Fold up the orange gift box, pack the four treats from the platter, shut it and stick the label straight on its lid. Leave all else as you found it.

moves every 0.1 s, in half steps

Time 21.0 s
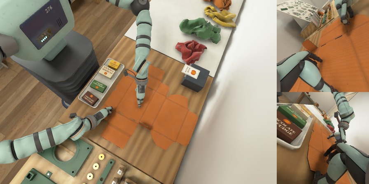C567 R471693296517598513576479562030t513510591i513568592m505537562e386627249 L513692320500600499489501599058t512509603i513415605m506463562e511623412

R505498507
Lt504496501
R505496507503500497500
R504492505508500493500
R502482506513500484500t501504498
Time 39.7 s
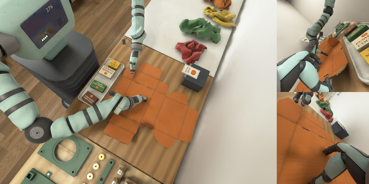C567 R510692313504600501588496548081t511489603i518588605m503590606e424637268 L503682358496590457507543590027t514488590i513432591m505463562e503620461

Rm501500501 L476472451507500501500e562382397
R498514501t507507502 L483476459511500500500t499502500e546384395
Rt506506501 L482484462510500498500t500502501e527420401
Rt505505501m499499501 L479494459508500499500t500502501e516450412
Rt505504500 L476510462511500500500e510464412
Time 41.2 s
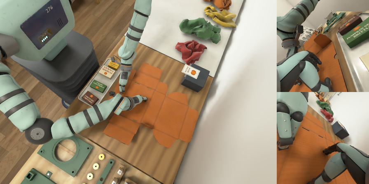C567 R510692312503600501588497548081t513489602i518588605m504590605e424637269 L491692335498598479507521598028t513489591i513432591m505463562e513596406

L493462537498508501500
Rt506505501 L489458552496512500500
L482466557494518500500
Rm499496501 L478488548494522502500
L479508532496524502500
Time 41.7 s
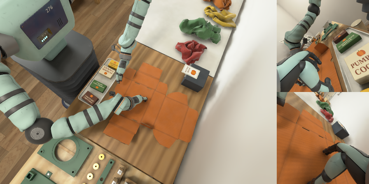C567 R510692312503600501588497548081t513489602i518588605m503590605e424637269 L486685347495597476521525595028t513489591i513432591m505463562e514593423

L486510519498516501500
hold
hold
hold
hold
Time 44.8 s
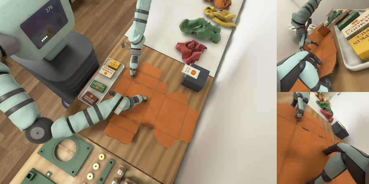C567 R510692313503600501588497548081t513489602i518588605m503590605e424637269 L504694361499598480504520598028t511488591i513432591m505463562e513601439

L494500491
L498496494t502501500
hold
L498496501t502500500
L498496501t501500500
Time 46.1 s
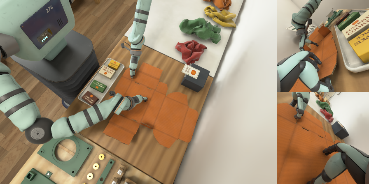C567 R510692313503600501588497548081t513489602i518588605m503590605e424637269 L503694360499598479504521598028t514488590i513432591m505463562e513601439

Rm500496500 L498504494
L496502491
L497500493
L497496497
Rm501496501
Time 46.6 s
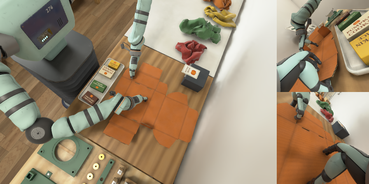C567 R510692313502600501588497548081t513489602i518588605m503590604e424637269 L503694359499598480504520598028t513489590i513432591m505463562e514600437

L497496499
Rm501495502
hold
hold
L501500502
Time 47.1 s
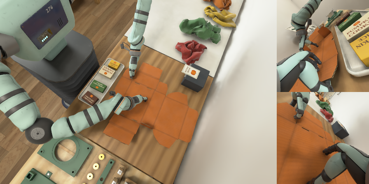C567 R510692312503600501588497548081t514489602i518588605m504590605e424637269 L503694359499598479504521598028t513489590i513432591m505463562e514600437

L502504506
Rm500495501 L502504504
L499504498
L498504494t500502500
L496504491
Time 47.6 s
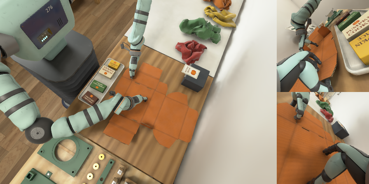C567 R510692313503600501588497548081t513489602i518588605m503590605e424637269 L503694359499598480504520598028t512489590i513432591m505463562e514600437

L494500491t501501500
L496496495
hold
L500496500
Rm500495502
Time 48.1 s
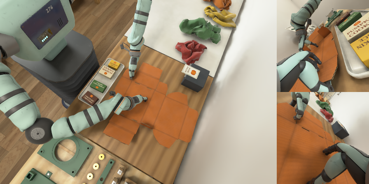C567 R510692312503600501588497548081t514489602i518588605m504590605e424637269 L503694358499598479504521598029t513489591i513432591m505463562e514600436

hold
hold
L501500502
L502504504
L501504502
Rm500495501 L499504498t499500500
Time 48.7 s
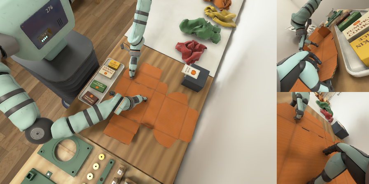C567 R510692312503600501588497548081t513489602i518588605m503590606e424637269 L503694359499598479504521598028t513489590i513432591m505463562e514600436

L498504494
L497502493
L497500493
L498496494
Rm500495500
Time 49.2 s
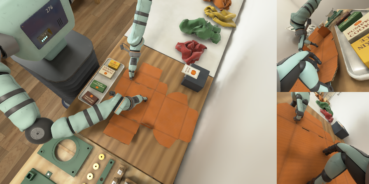C567 R510692312503600501588497548081t513489602i518588605m503590606e424637269 L502694357499598480504520598029t512489590i513432591m505463562e514600434

L498496501
hold
hold
hold
hold
Rm500495502
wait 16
Rm501496501
hold
hold
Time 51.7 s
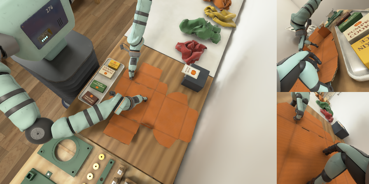C567 R510692312503600501588497548081t514489602i518588605m504590605e424637269 L502694357499598479504521598029t512489590i513432591m505463562e514600435

R496516502 L493490499494500500500
R496518502 L488480498487498501500
R496520502m500496501 L491472495487498501500
R496522502 L494468491487500501500t501500500
L492466486489500500500
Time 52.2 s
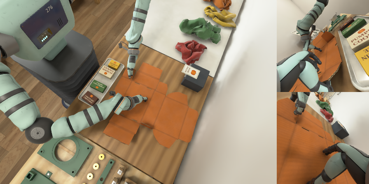C567 R510692313503600501588497548081t513489602i518588605m504590605e424637269 L500688356499595470503530595029t513489591i513432591m505463562e513601440

L489468479494500500500
L488470470
L485474463
Rt503505501 L481480458
L480488456504500500500
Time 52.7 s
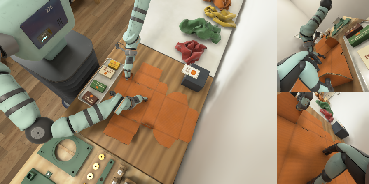C567 R510692313503600501588497548081t513489602i518588605m504589605e424637269 L496681348499595467503533594029t513489591i513432591m505463562e514595431

L480498456506500500500t500499500
L480506456506500500500
L482520460510500498500
L486532465514500498500
L488536470511500500500
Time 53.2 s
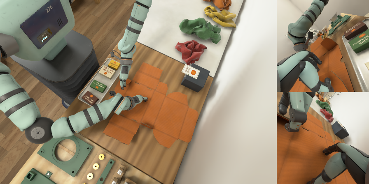C567 R510692313503600501588497548081t513489602i518588605m504589605e424637269 L491685337499597476504524597028t513489591i513432591m505463562e513591410

L491534478506500500500e495528465
L494528485e497526477
L497522493
L499512498
Rm500496502 L501506502t500501500
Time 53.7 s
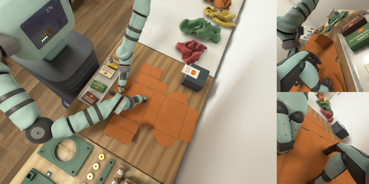C567 R510692313503600501588497548081t513489602i518588605m503590605e425637269 L490691333500598479504521598027t512488590i513432591m505463562e512595404

L496488517498504501500
L491470536496510502500
L486462551494514502500
L479468556494518502500t501501500
L478490546494520502500
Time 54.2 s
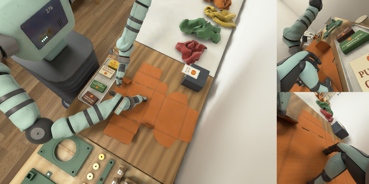C567 R510692313503600501588497548081t513489602i518588605m504590605e424637269 L486685343497597476513524596028t513489590i513432591m505463562e514592416

Rm500497501 L480508530496522502500
L489508515498516501500
hold
L500500500
hold
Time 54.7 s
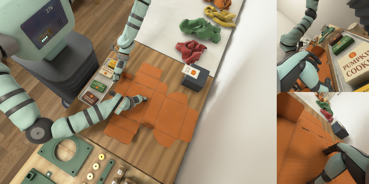C567 R510692313503600501588497548081t513489602i518588605m504590605e424637269 L483686347494597475524526594029t513489591i513432591m505463562e515596424

hold
hold
hold
L502500499
L506500498
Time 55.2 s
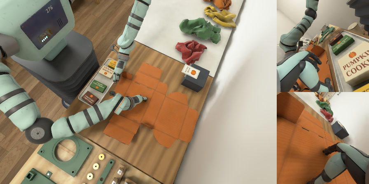C567 R510692313503600501588497548081t513489602i518588605m504590605e424637269 L483687347493597475524526594029t513489591i513432591m505463562e515597424

L511500495498500501500
L515496494496500502500
L519486494490500502500
L521474494484500504500
L525468492481500506500t498499500
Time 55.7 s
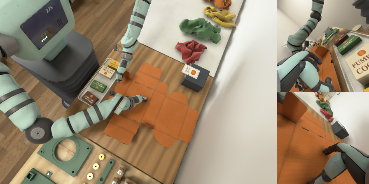C567 R510692313503600501588497548081t513489602i518588605m503590605e424637269 L487683345491594467523534591029t515490591i513432591m505463562e514603433

L530464490478500505500
L543466489476500505500t496499500e456624593
L550468486474500506500e443632573
L552476485472500505500t494499500e442622543
L553486483472500505500t493499499
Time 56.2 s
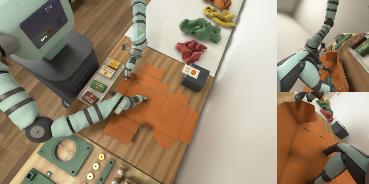C567 R510692313503600501588497547081t513491602i518588605m502590605e425637269 L498674342486584447521555581027t517488590i513432591m505463562e504630452

L551498482473500507500
Rm502496501 L546506479474500506500t491502500
L536514483482500503500
Rm502496501 L526516485490500502500t496506500
Rm502496501 L516514487t499507500
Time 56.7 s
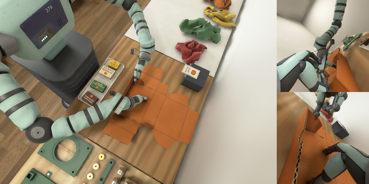C567 R510692313503600501588497547081t513490602i518588605m503590605e425637269 L508674338484575436519566573025t508485590i513432591m505463562e497646449

Rm502496501 L508506493t501507500
L491488506504498500500t501507500
L484470519513496499500t502507500
L508466540524492495500t503505500
L541476554534486493500t503502500
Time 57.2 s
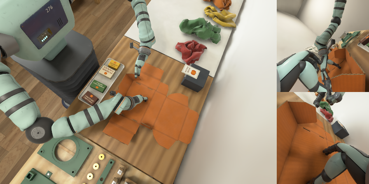C567 R510692313503600501588497547081t514490602i518588605m504590605e425637269 L510669345490584446516555582032t511492591i513432591m505463562e501635454

L568496535533484495500t503498499e536404503
L585516507528484500500t502497499
L590526487523484499500
L591530478521484498500t500499500
L590532477521484498500
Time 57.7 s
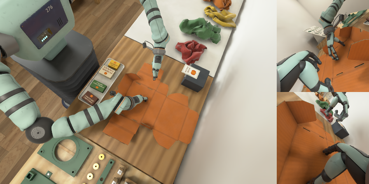C567 R510692313503600501588497547081t514490602i518588605m504590605e425637269 L534675346497594467503533594029t513489591i513432591m505463562e509621447

L587534475519484499500
L580544478518486497500
L568552481516488498500
Rm501496502 L540554488e498524447
L513550495504496498500e494526470
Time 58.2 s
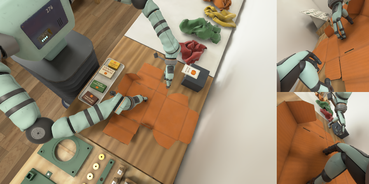C567 R510692312503600501588497547081t514490602i518588605m504590605e425637269 L551689342500598479494521598029t513489591i513432591m505463562e511626429

L499530498501498497500
L497508499
hold
Rm501496501 L499500498
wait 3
L501498497
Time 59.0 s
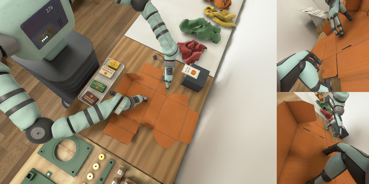C567 R510692313503600501588497547081t514490602i518588605m504590605e424637269 L551691342501598479494521598029t513489591i513432591m505463562e510628428

hold
hold
hold
hold
Rm501496501 L507510495500502500500
L509518490500506500500
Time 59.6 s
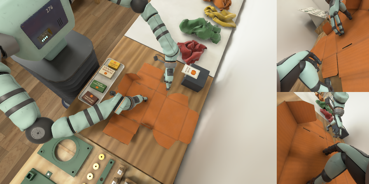C567 R510692313503600501588497547081t514490602i518588605m504590605e424637269 L552693341501598479495521598029t513489591i513432591m505463562e510629426

L502516488
L498510490
L496508491
L494508490
L493506488
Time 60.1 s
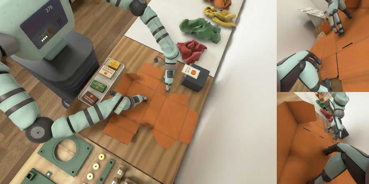C567 R510692313503600501588497547081t513490602i518588605m503590605e425637269 L552694339501598480496520598029t511490591i513432591m505463562e509631422

L493506488t502499500
L494502490
L496500491
L496498491
Lt503497499
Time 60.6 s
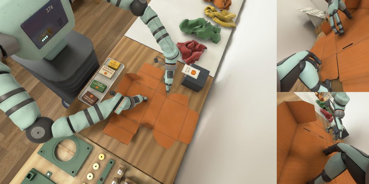C567 R510692313503600501588497547081t513490602i518588605m503589605e424637269 L552694338501598480496520598030t511491591i513432591m505463562e509631422

Rm502497501
Lt504497498
Lt504496498
L494498491496500502500t505496498
L495494493492500501500
L495488493483500500500
L493476492474498500500
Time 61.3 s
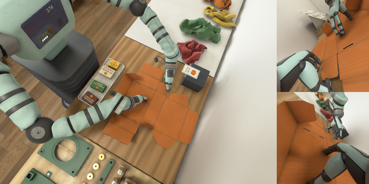C567 R510692313503600501588497547081t514489602i518588605m503589605e424637269 L552693339501596473497527596029t512489591i513432591m505463562e508633424

Rm502498502 L489466489471498499500
L489460483476500499500t505497498
L485458474485500500500
L481462463e508482499
Rm503499501 L477470453503500501500t505499499
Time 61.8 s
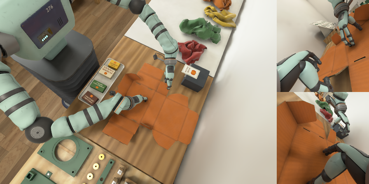C567 R510692313504600501588497547081t514489602i518588605m503589606e424637268 L550681335502590457497543590025t513486589i513432591m505463562e508633429

L475480448510500503500t505501500
L473490444510500503500t504503500
L471498445507500501500t503505501
L477512449506498500500t502506501
R494524502 L489524451511498500500t500506501
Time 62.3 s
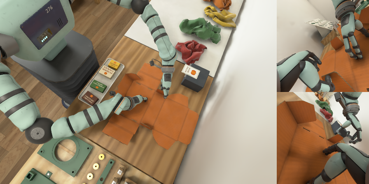C567 R510692312503600501588497547081t515490602i518588605m504589606e424637269 L544679321501594465496535594027t517487590i513432591m505463562e511627419

L493528455515500500500t499504500
Rm502499500 L489534461517500500500t498503500
Rt501504500 L486536467517500500500t498502500
L489536474511500500500t498501499
Rm501499501 L491532482t498500499
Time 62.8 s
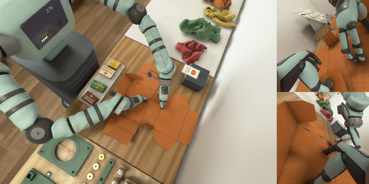C567 R510692312503600501588497547081t514490602i518588605m504590605e424637269 L541688312500598479497521598031t515491591i513432591m505463562e507627403

L494526490t498500499
L498518494t498500499
Rm501498501 L499512498
Rt502504501 L501500497t499500499
Rm501497501 L506472498e513474510
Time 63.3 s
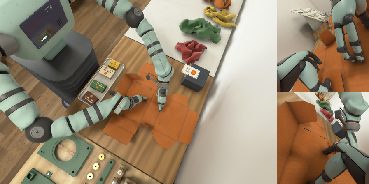C567 R510692313503600501588497547081t513490602i518588605m504591605e425637269 L540691310501598479497521598029t512490591i513432591m505463562e505629400

L510438503498498501500t500500499
Rt502505502m500497502 L506414515498496501500
L507420538497488499500t501500500
Rt502506502 L509454570500476500500t501500500e530416574
Rm499498501 L509484587501470502500e522404565
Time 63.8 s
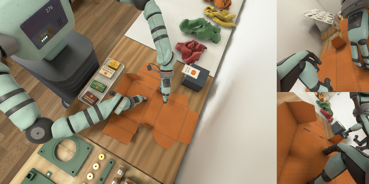C567 R510692313503600501588497547081t514489602i518588605m504589605e424637269 L542674319504598478486522597029t513489590i513432591m505463562e513610413

Rt502506501 L504496580501472502500e508394531
L499502572502476504500e492378486
R495512498 L495502578502476504500e480376461
R495494498t503505501e494510500 L494504591503474501500e478408479
R500482506502498499500e502492499 L483506597504476498500e488444513
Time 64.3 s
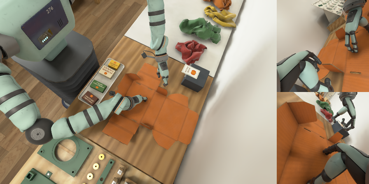C567 R509692312502600501588498548081t514493603i518588605m504590606e424638268 L543675342507598479462522590029t513489590i513432591m505463562e511580413

R508474520501494497500t501500501 L464512597504482498500e496470538
R514476535499488498500t498497501m500501500 L445518589502490499500e502494549
R521482547500484500500t497496500m500502499 L435522580e505510556
R524494549500482500500 L432528573e507522564
R522502543500484500500 L433534568e506532558
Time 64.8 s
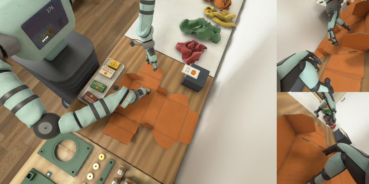C567 R515688322502600502582497558081t513490603i518588605m504589605e431634273 L528681366510598481454522586029t513489590i513432591m505463562e511578428

R514510529502490499500 L449542551e509546548
R506516515501494497500t500499500 L474554526e510562535
R500520506 L489550509e508564520
R498520501500500500500 L496534500e505544513
R497518499 L503516497e502528506
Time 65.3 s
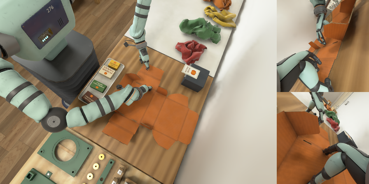C567 R517692326503600502578496562081t513488603i518588605m503590605e434637278 L522693373509598481454521586029t513489590i513432591m505463562e513591436

R496524500 L505510496e501520508
R495528498t500502501 L510506494e500516506
Rt501503501 L516506491e501516502
Rt502503501 L520506490e501512502
Rt503503501m502500501 L520506490500500500500e501510502
